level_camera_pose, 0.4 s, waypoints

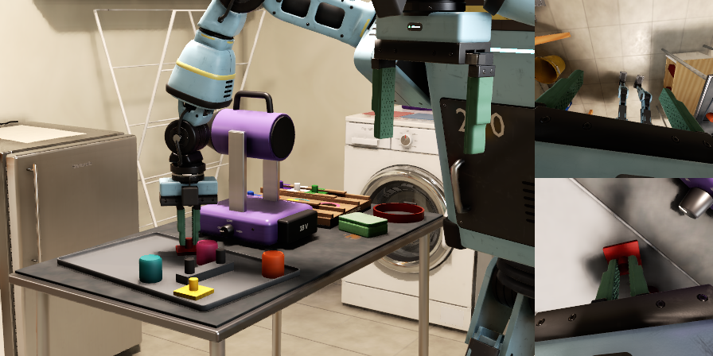R -155 451 1611, 0 100 0, 98 0 18, 15. L 162 124 839, 0 100 0, -61 0 79, 110. Base. Camera 483, 0 20 98, 100 0 0
R461613653500600500598500518015 L540531460500600500439500579110 B500500500

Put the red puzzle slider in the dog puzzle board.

R465602650500600499598500518009
